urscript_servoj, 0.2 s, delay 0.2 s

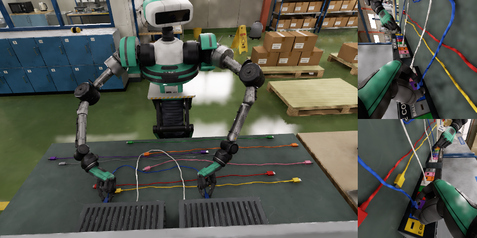R joints 45 51 -61 67 125 -33 -132, 600 -283 47, 71 0 -71, 0 100 1, 4, tips 16 34 124, 16 61 125, 6 46 63, -10 44 56, -22 42 51. L joints 89 35 -134 76 64 13 -29, 599 144 47, 71 -1 -71, 1 100 0, 4, tips 18 -35 124, 15 -62 125, 7 -45 62, -10 -43 56, -22 -42 51. Torso joints 338. Base. Camera 1079 38 795, -81 0 -59, 2 100 -3
servoj([0.7794, 0.8846, -1.0642, 1.1763, 2.1732, -0.5777, -2.3024]) # right
rq_move(244) # right
set_thumb([0.016, 0.034, 0.124]) # right
set_index([0.016, 0.061, 0.125]) # right
set_middle([0.006, 0.046, 0.063]) # right
set_ring([-0.010, 0.044, 0.056]) # right
set_little([-0.022, 0.042, 0.051]) # right
servoj([1.5537, 0.6134, -2.3447, 1.3350, 1.1253, 0.2330, -0.5132]) # left
rq_move(246) # left
set_thumb([0.018, -0.035, 0.124]) # left
set_index([0.015, -0.062, 0.125]) # left
set_middle([0.007, -0.045, 0.062]) # left
set_ring([-0.010, -0.043, 0.056]) # left
set_little([-0.022, -0.042, 0.051]) # left
set_torso([0.338])
set_base([0.000, 0.000, 0.0000])

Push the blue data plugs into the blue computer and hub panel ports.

servoj([0.8247, 0.8263, -1.0653, 1.0724, 2.1509, -0.6450, -2.3389]) # right
rq_move(255) # right
set_thumb([0.018, 0.046, 0.120]) # right
set_index([0.018, 0.048, 0.121]) # right
set_little([-0.021, 0.041, 0.051]) # right
servoj([1.5911, 0.5585, -2.4235, 1.2770, 0.9764, 0.2827, -0.3735]) # left
rq_move(255) # left
set_thumb([0.018, -0.046, 0.120]) # left
set_index([0.017, -0.051, 0.121]) # left
set_ring([-0.010, -0.042, 0.056]) # left
set_little([-0.021, -0.041, 0.051]) # left
